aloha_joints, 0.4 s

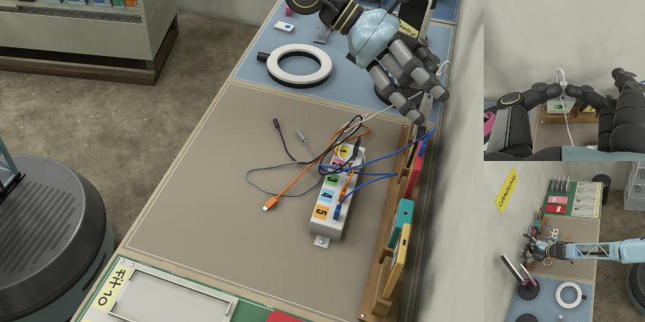R joints -40 71 -46 71 23 -9 111, 1110 190 174, 91 -13 -39, -9 -99 11, 5, tips 0 -17 159, 30 94 176, 0 12 161, -30 94 176. Torso joints 522. Camera 1022 -598 721, -23 64 -73, 94 33 -1
[-0.691, 1.239, -0.802, 1.239, 0.394, -0.161, 1.936, 0.03, 0.000, -0.017, 0.159, 0.030, 0.094, 0.176, 0.000, 0.012, 0.161, -0.030, 0.094, 0.176, 0.522]

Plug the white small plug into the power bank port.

[-0.691, 1.251, -0.796, 1.241, 0.389, -0.184, 1.928, 0.00, 0.000, 0.006, 0.143, 0.030, 0.095, 0.176, 0.000, -0.022, 0.134, -0.030, 0.095, 0.176, 0.522]
